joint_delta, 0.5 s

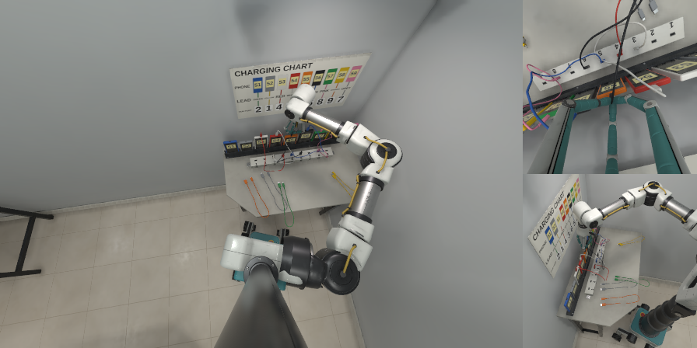R joints 96 22 -99 88 91 -81 5, 654 -43 171, 8 1 -100, 50 87 5, 0, tips 0 -1 198, 5 7 200, -2 8 200. Torso joints 430. Base. Camera 34 6 1079, 35 7 -93, 20 -98 0

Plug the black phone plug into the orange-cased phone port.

R493498495496498503498547t500525489i467477481m531475481 B500500500
